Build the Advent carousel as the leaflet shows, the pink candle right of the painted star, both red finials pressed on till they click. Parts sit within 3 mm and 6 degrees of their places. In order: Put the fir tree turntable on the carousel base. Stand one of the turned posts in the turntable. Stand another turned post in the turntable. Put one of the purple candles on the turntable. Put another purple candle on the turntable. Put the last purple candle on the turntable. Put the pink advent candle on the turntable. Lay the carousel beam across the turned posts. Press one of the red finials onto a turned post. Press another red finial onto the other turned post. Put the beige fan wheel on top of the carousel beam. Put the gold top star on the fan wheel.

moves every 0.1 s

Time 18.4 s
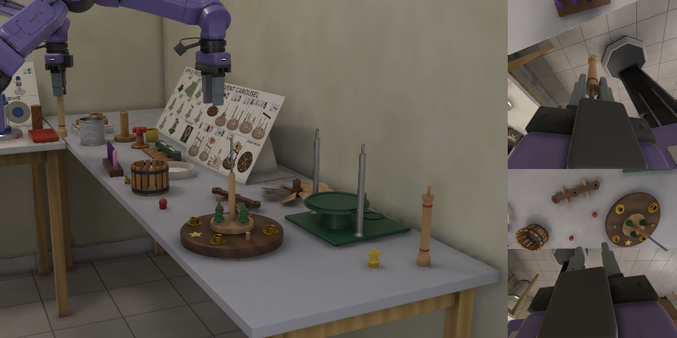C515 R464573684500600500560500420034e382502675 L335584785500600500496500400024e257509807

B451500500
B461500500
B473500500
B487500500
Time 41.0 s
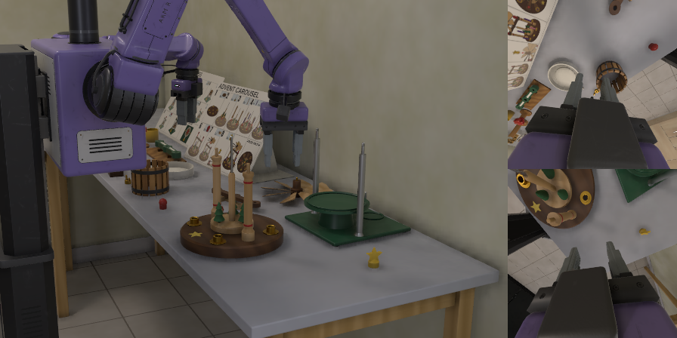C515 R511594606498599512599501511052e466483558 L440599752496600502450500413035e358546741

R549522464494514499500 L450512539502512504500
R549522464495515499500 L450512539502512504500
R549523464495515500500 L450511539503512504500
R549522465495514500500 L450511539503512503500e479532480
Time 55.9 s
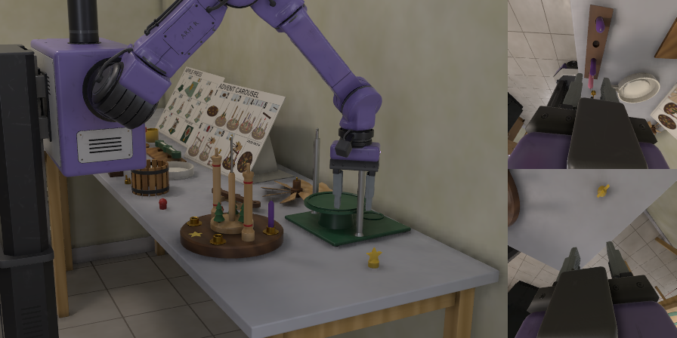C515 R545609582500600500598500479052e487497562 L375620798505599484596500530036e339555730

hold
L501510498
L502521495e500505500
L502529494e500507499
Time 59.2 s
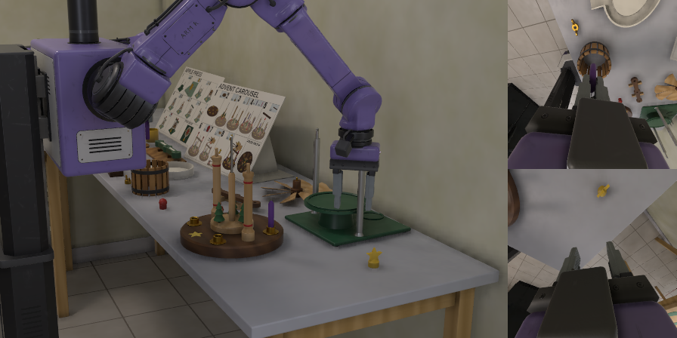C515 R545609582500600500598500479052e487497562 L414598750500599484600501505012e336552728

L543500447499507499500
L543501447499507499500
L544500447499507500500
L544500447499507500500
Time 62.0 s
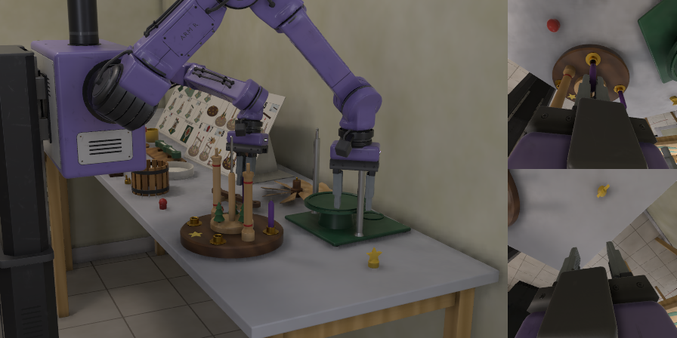C515 R545609582500600500598500479052e486497562 L487621663494599484592500462012e429554727

hold
L499503500
L498507500
L498512500
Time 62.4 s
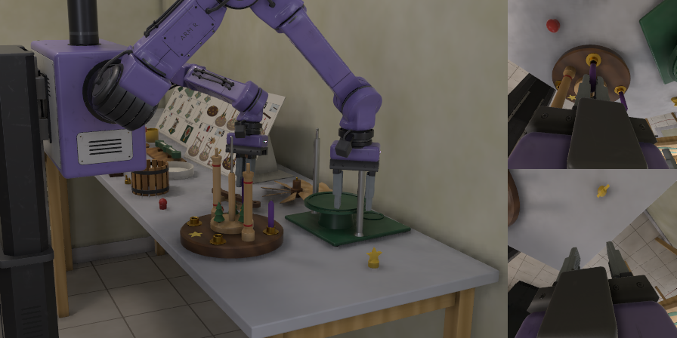C515 R545609582500600500598500479052e486497562 L487623663494599484592500462012e429555727

L499515500
L500515500
L500513500
L500509499
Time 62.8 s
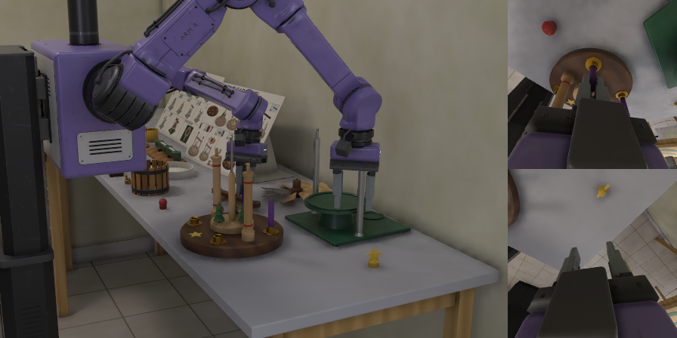C515 R545609582500600500598500479052e486497562 L487628663494599484592500462012e429557727

hold
hold
hold
L499500500499500500524
hold
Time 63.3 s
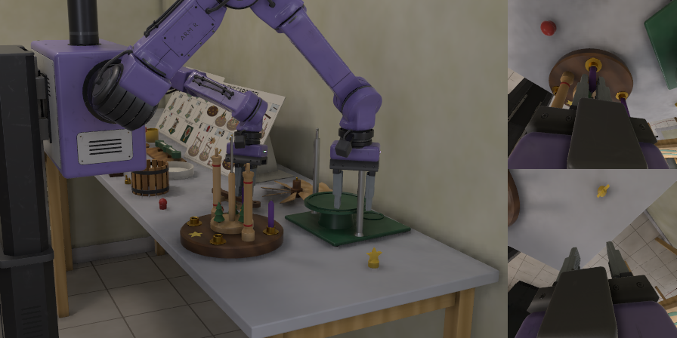C515 R545609582500600500598500479052e486497562 L487628663494599484592500462033e429557727

hold
L500500500
L501494501
L501484503e499495501
L502470505e498486503
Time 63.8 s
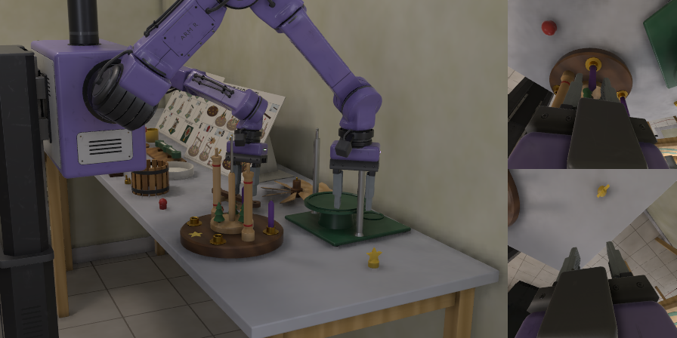C515 R545609582500600500598500479052e486497562 L487626663494598484592499462036e429556727

L500457507e496479505
L493456516501499500500e488475512
L479466530502499500500e471481522
L467481543503498500500e458488528
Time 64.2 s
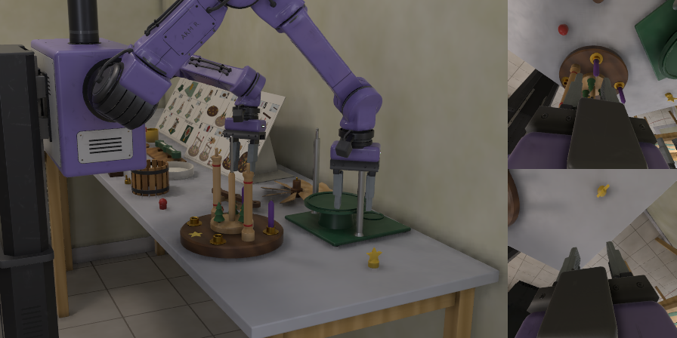C515 R545609582500600500598500479052e487497562 L485612669494599485593499463036e424549731

L461491550503497500500e448494530
L459497553503496499500e443497527
L459500552503496499500e440501523
L459501551503497500500
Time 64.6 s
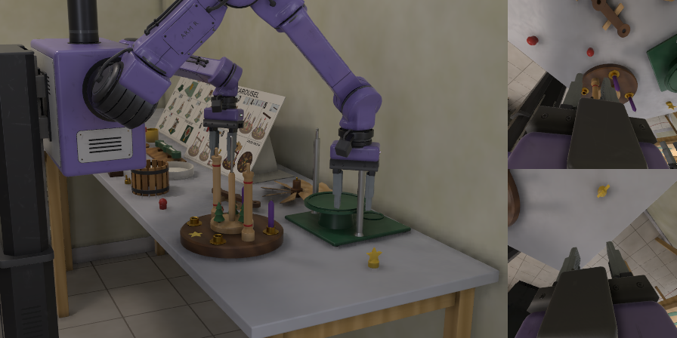C515 R545609582500600500598500479052e487497562 L471610687497599488594499467036e404548741

L458502551504497500500
L458502552504497500500
L458503552504496500500
L459502552504496500500
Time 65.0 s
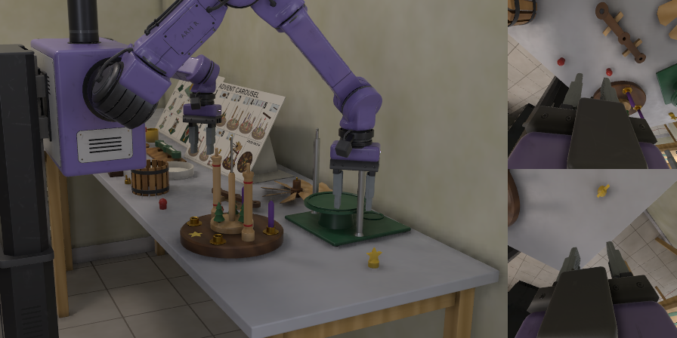C515 R545609582500600500598500479052e487497562 L456610705499600492596499470036e381548745

L459503552504496500500
L459502552503497500500
L458503552503497500500
L458503552504497500500
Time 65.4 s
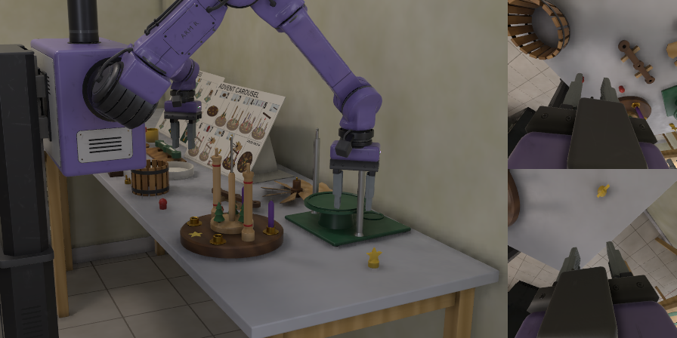C515 R545609582500600500598500479052e487497562 L441611724500600496597499474036e359549741

L458503552504496500500
L459502552504496500500e458503479
L459502552504496500500e461501478
L458502552504497500500
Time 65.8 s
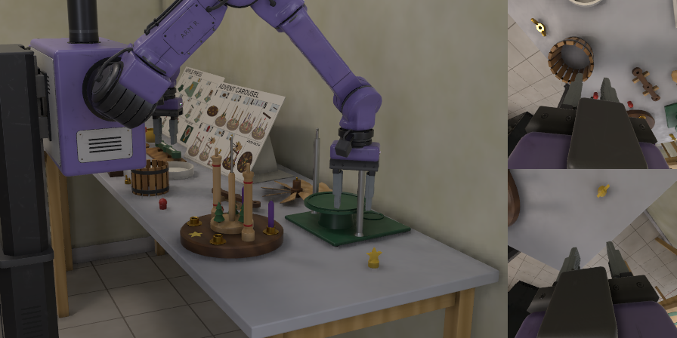C515 R545609582500600500598500479052e487497562 L428612740501600499598499478036e342551733

L458503552504496500500
L458502552504496500500
L459502552504496500500
L459502552504497500500
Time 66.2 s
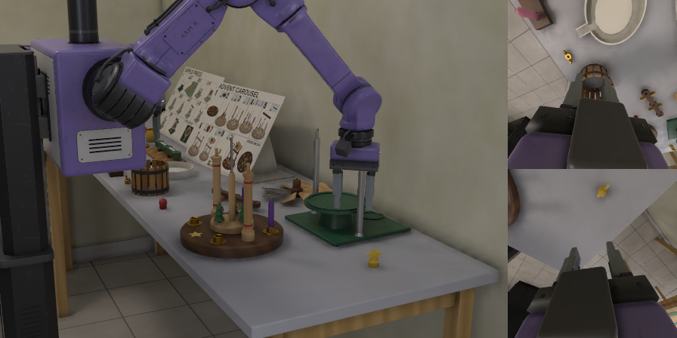C515 R545609582500600500598500479052e487497562 L411613761501600504599500483036e333552726

L459502551504497500500
L459502551504496500500
L459502551504496500500
L460502551504496500500
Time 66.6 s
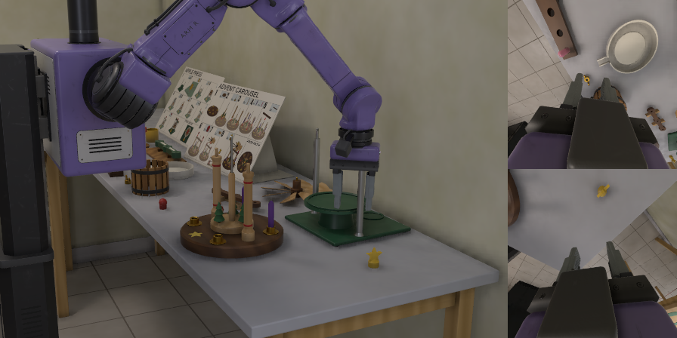C515 R545609582500600500598500479052e487497562 L396613779501600508599500488036e330553722

L459502552504497500500
L459502552505496500500
L459503552505496500500
L460504551504497500500
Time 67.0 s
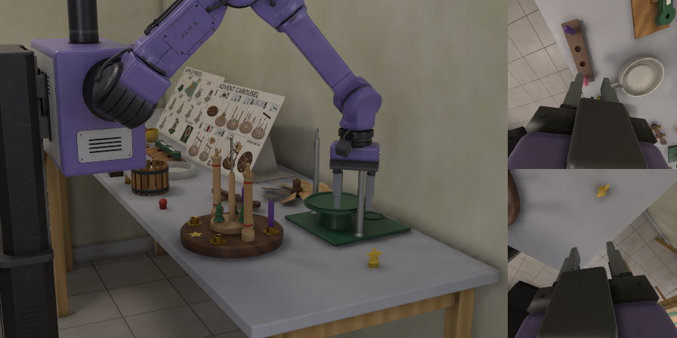C515 R545609582500600500598500479052e487497562 L381614798501599513600500492036e331554723

L460505551504497500500
L467509542
L478515528
L490515514502499501500
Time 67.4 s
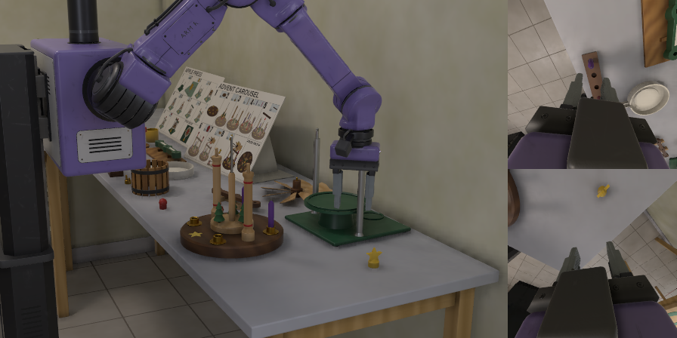C515 R545609582500600500598500479052e487497562 L368618813501599516600500495036e335554727

L497510506
hold
hold
hold
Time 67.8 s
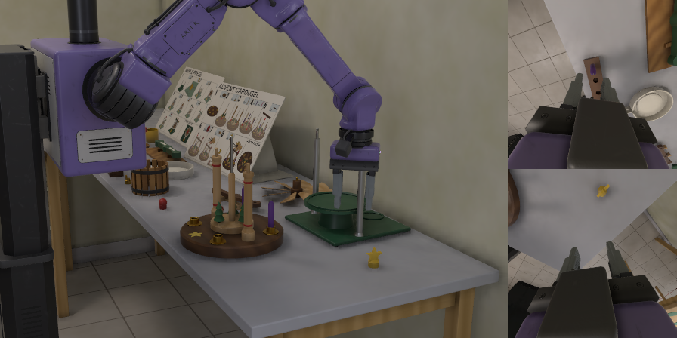C515 R545609582500600500598500479052e487497562 L368620815500599517600501496036e336554728

hold
L501510501500500499500
L503520503
L503529504
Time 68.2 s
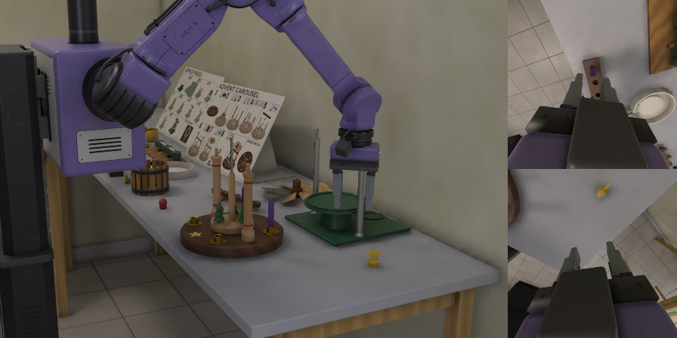C515 R545609582500600500598500479052e487497562 L368623815501599517600500496036e337554729

L502530505
L500526505
L500519504
L500511502
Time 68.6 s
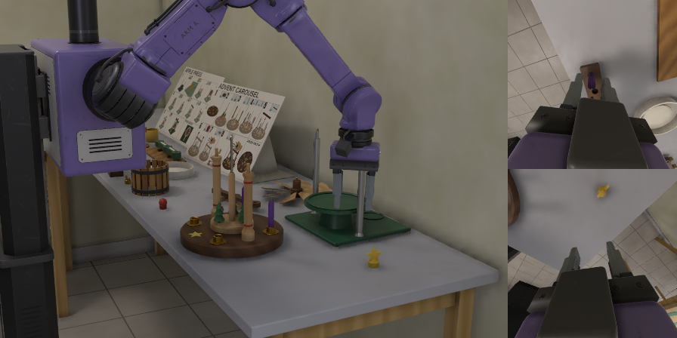C515 R545609582500600500598500479052e487497562 L369634817501599517600500496036e341554732

hold
L500501500501500500500
hold
hold
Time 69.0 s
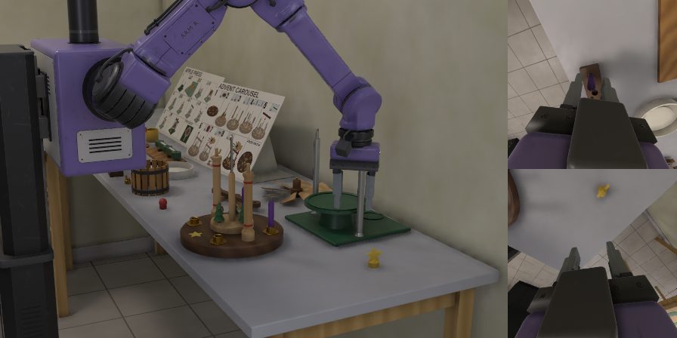C515 R545609582500600500598500479052e487497562 L369634817501598518600500496036e341554732

L500500500500500500464
hold
hold
hold
L500498500
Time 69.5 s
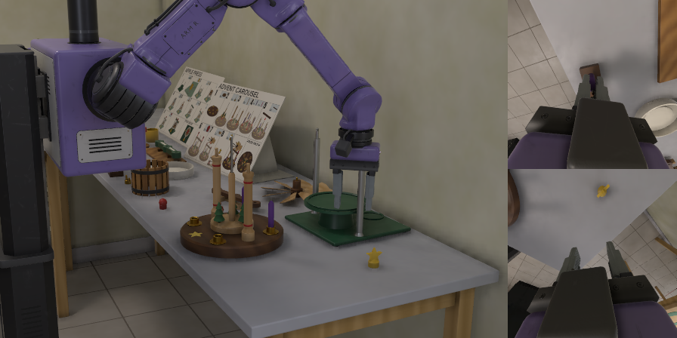C515 R545609582500600500598500479052e487497562 L369634817501598517600500496012e341554732

L500489499
L500477499
L501461498e490504493
L503449497500501500500e490503493
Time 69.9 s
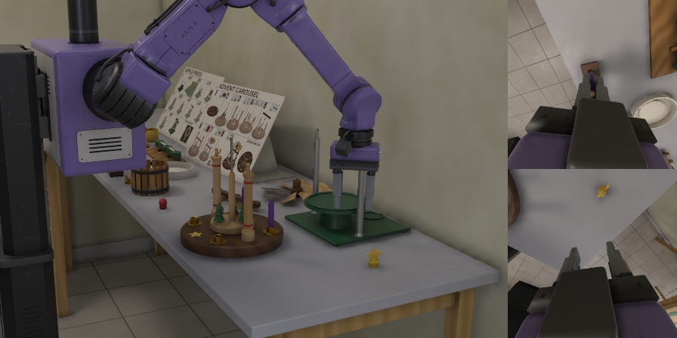C515 R545609582500600500598500479052e487497562 L369625817501598518600500495012e339555730

L510442491e489499492
L518442484e491495494
L529449474499501501500e492495494
L538459467499502500500e493498494
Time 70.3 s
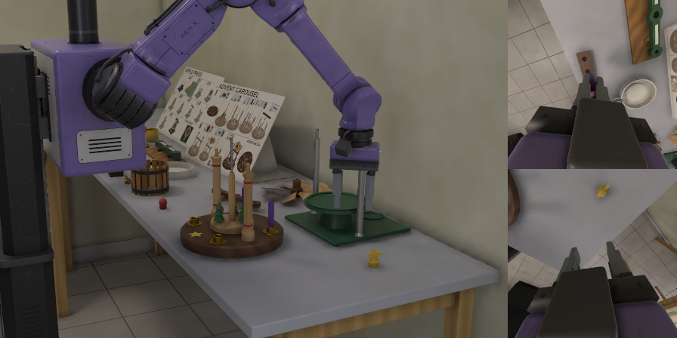C515 R545609582500600500598500479052e487497562 L376605810501598518600500494012e335554727

L544472461
L548481458499502500500
L550490455
L551496454499502500500
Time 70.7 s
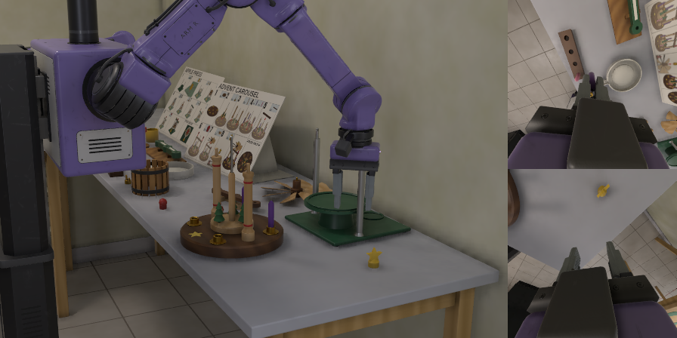C515 R545609582500600500598500479052e487497562 L393598795501598518600500492012e334553726

L552499454
L552500454499502500500
L551501453499502500500
L550501452
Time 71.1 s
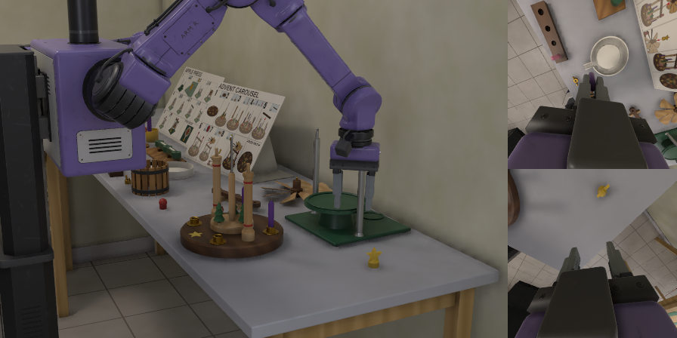C515 R545609582500600500598500479052e487497562 L412598779501598518600500490012e337551729

L548500450499502499500
L546500449
L543500447500502500500
L540500445500502500500
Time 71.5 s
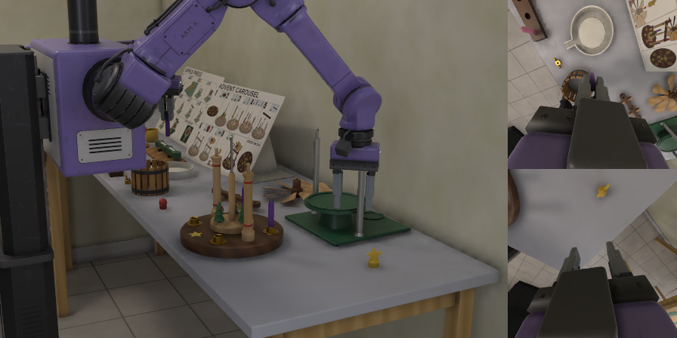C515 R545609582500600500598500479052e487497562 L428598761502598518599500488012e344550734

L537500443
L534500441499502500500
L531500440
L528500438499502500500
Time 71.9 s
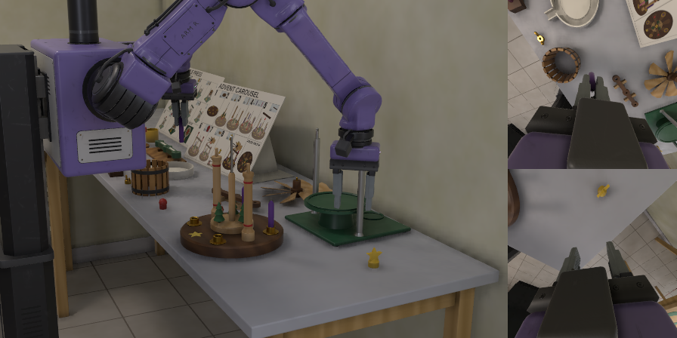C515 R545609582500600500598500479052e487497562 L441598740502598518599500486012e355549739

L524500437
L521500436499502499500
L518500435
L515500435499502499500
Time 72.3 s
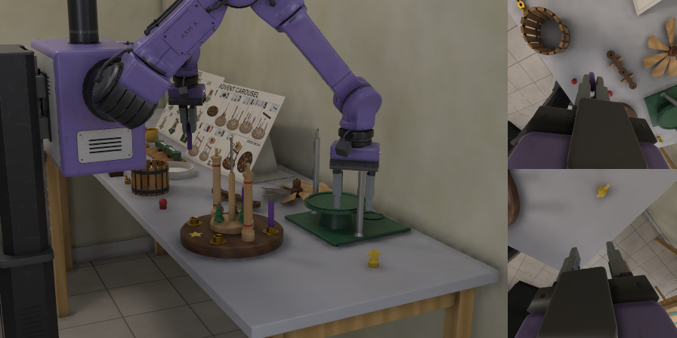C515 R545609582500600500598500479052e487497562 L448598716503598518599500484012e369547743

L512500434e553493503
L510500434500502500500e556494501
L508500434e559490497
L507499435499502500500e560467488
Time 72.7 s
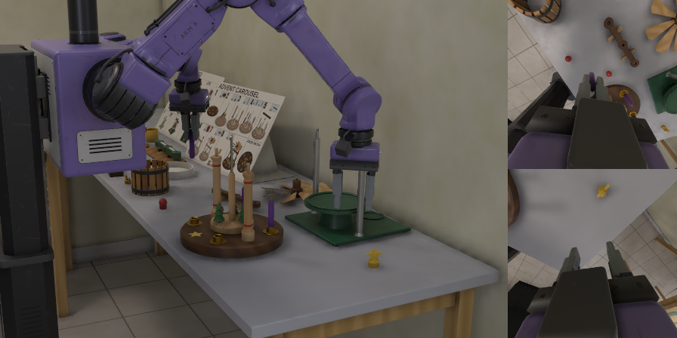C515 R545609582500600500598500479052e487497562 L452598693503598518598500482012e390544744

L507499435499502500500e560435474
L507500435499502500500e558415457
L507502435e554414441
L507505435499501500500e549426429
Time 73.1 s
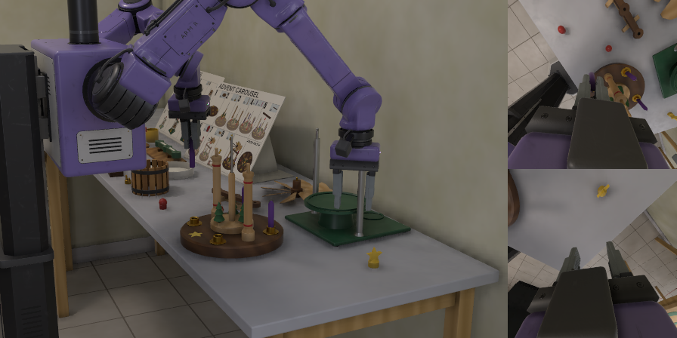C515 R545609582500600500598500479052e487497562 L454599669503598518598501480012e412518731

L507512436499501499500e544441422
L507520439499502499500e540458419
L505534453e535478428
L504547471e530493440
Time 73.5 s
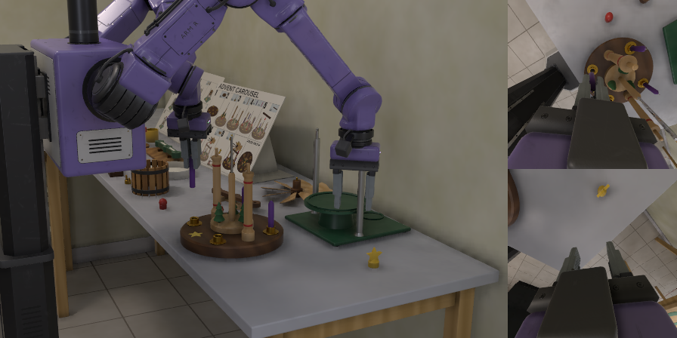C515 R545609582500600500598500479052e487497562 L456608649503598519598501479012e428501702

L502548488e523502456
L502538497498501499500e516504468
L502522500e509502482
L501510500e504501492
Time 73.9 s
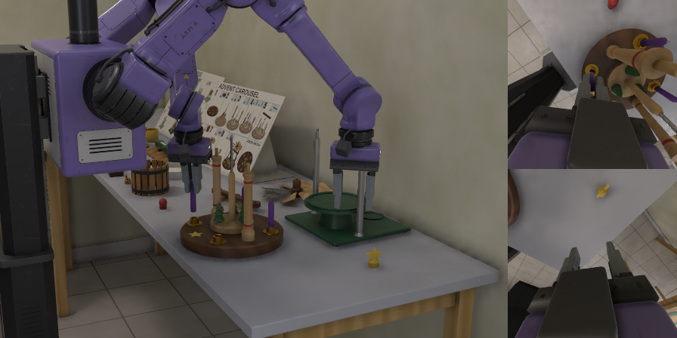C515 R545609582500600500598500479052e487497562 L457621648504598517598500479012e435502689

Le501500498
hold
hold
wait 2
L501503500e501500495
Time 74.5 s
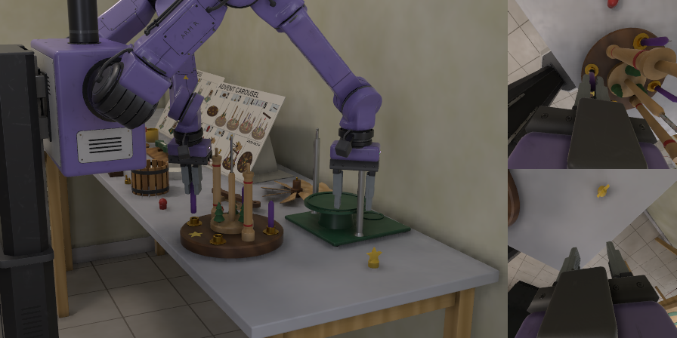C515 R545609582500600500598500479052e487497562 L457621648504598517598500478012e435502688

L501507500e502500490
L501512500e503499482
L501515500e504499477
L501515500e504500477
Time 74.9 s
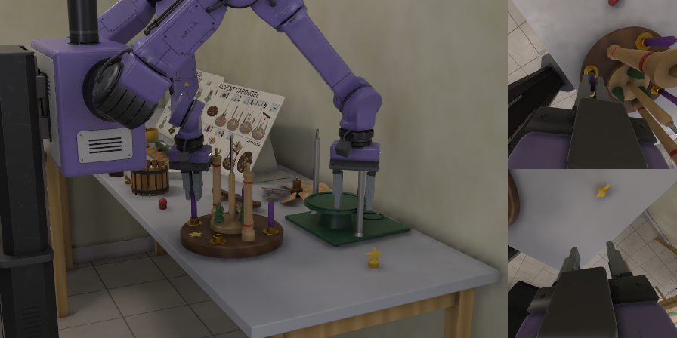C515 R545609582500600500598500479052e487497562 L457625648504598517598500478012e436502683

L500513500e504501481
L500509499e502501488
hold
hold
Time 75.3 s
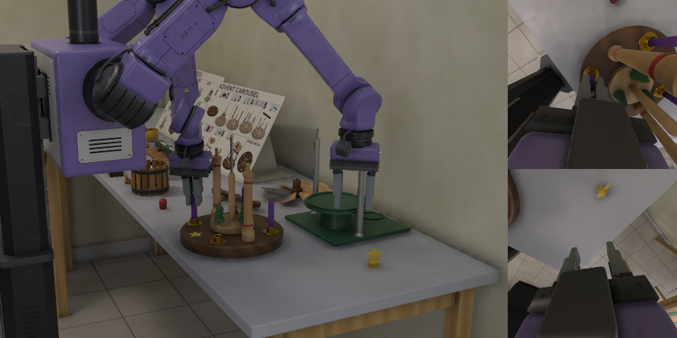C515 R545609582500600500598500479052e487497562 L457628648504598518598500478012e437502677

hold
L500500499499500500524
hold
hold
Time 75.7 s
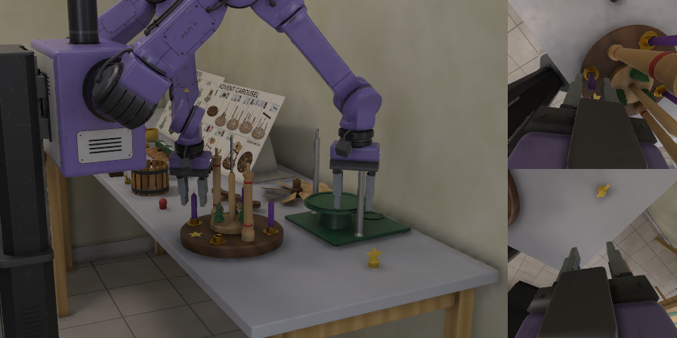C515 R545609582500600500598500479052e487497562 L457628647504598517598500478036e437502678

hold
L500498500
L499489498
L499477497e486484503
L498461495e473472500
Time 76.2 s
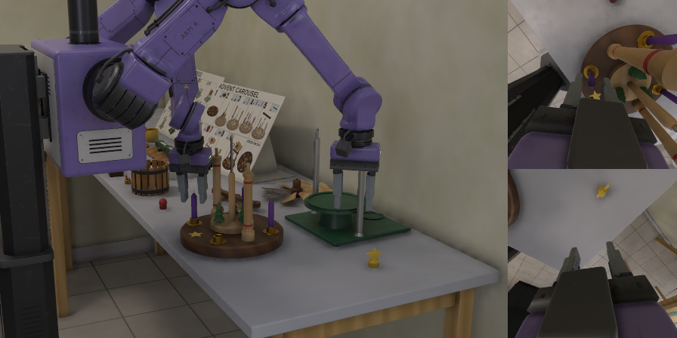C515 R545609582500600500598500479052e487497562 L457625647504599517598500478036e435500678

L498449497e464467505
L498444508e459470522
L497446523500501501500e457477539
L497458542500504501500e458487551
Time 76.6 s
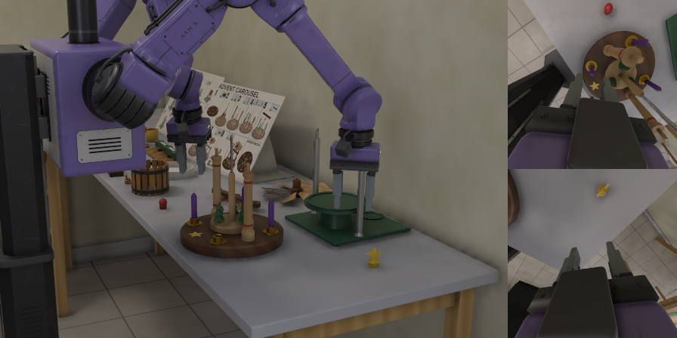C515 R545609582500600500598500479052e487497562 L457606649505598517598499478036e421489685

L497471555500508501500e460497558
L496485563501513500500e462509564
L496494565501518500500e462517564
L495501566501520500500e460523560
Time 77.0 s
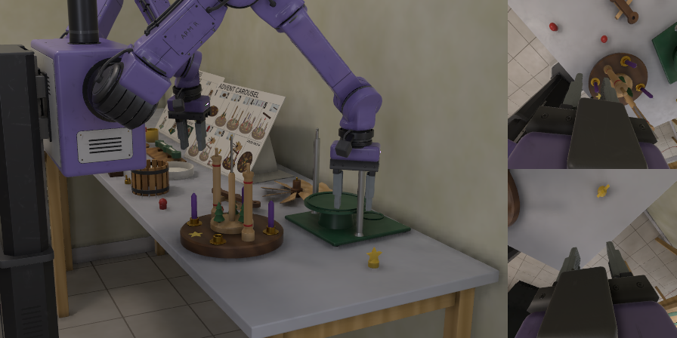C515 R545609582500600500598500479052e487497562 L455598667507599516594499467036e406490707

L495505566501521501500e457527555
L494507566501520501500e453532550
L493507566502520500500e448537545
L490508566502520500500e442543541
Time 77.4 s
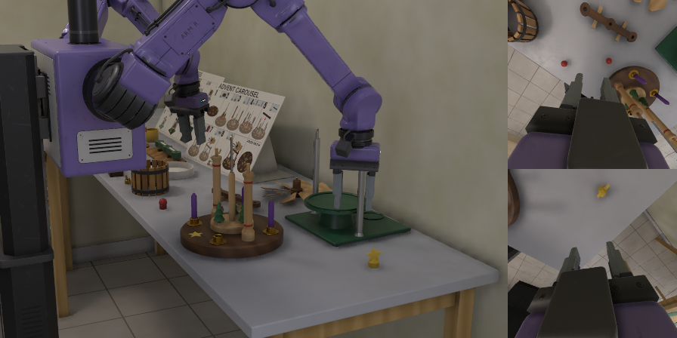C515 R545609582500600500598500479052e487497562 L453600693511599513581499442036e389502727

L487508563502520500500e441548534
L487507552501517500500e446551526
L488506540501513501500e456551519
L490505532501511501500e464550513
